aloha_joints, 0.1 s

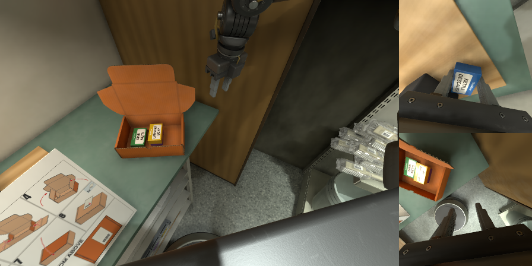R joints 122 25 -119 103 -63 23 -38, 543 -183 1028, 7 10 -99, 43 -90 -6, 43. L joints 91 100 -116 89 -46 5 77, 329 713 806, 34 -1 -94, 4 100 0, 49. Torso joints 700. Base. Camera 122 -17 1387, 59 -14 -80, -23 -97 0
[1.592, 1.748, -2.016, 1.549, -0.804, 0.085, 1.348, 0.45, 2.137, 0.443, -2.070, 1.798, -1.105, 0.394, -0.660, 0.39, 0.700, 0.000, 0.000, 0.000]

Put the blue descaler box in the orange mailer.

[1.592, 1.757, -2.000, 1.545, -0.822, 0.091, 1.337, 0.36, 2.137, 0.444, -2.070, 1.798, -1.105, 0.394, -0.660, 0.39, 0.700, 0.000, 0.000, 0.000]
